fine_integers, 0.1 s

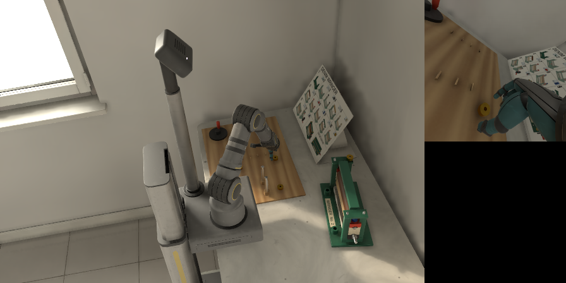R 330 387 797, 0 0 -100, 51 86 0, 35, tips 13 6 105, 13 72 106, 5 36 62. Base. Camera 13 -1085 2283, 2 74 -67, 98 -13 -12
32967,38658,79683,8253,30289,-10,3546,1263,624,10465,1282,7225,10565,483,3636,6196,0,0,0

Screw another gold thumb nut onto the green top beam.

32971,38666,79563,8266,30327,0,3549,1279,577,10455,1279,7204,10565,481,3637,6207,-4,3,0
